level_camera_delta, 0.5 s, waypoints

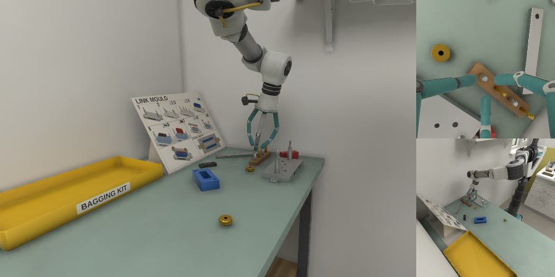R 170 233 888, -16 95 28, 36 -21 91, 28, tips 0 -20 199, 17 10 200, -18 10 200. Base. Camera 309, -1 22 98, 100 4 0

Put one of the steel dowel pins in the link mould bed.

R493539510468500483499t500500500i500500500m501500500 B500500500
